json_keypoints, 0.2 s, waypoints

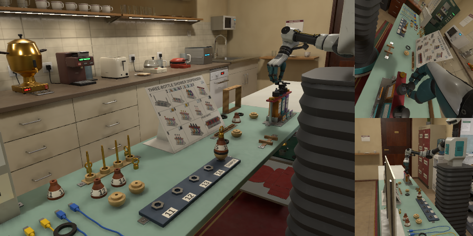R 408 -510 229, 0 0 -100, 35 94 1, 19, tips 15 27 125, 24 61 126, 6 61 125, -10 43 56, -22 42 51. Base. Camera -51 891 459, 61 -74 -29, -78 -63 -3
{"arm": {"points": [408.0, -511.1, 348.7, 401.4, -528.6, 228.6, 415.0, -492.4, 228.8], "thumb": [14.8, 27.4, 124.6], "index": [24.0, 61.3, 125.9], "middle": [5.6, 61.0, 125.4], "ring": [-10.4, 43.2, 55.8], "little": [-22.0, 42.0, 50.7]}, "base": [0.0, 0.0, 0.000]}

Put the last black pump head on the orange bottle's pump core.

{"arm": {"points": [408.8, -511.4, 335.7, 404.9, -522.1, 215.6, 413.1, -500.1, 215.7], "thumb": [15.9, 38.3, 121.5], "index": [22.8, 53.3, 124.0], "middle": [5.6, 58.3, 124.4], "ring": [-10.7, 43.5, 55.5], "little": [-21.6, 42.0, 50.7]}}
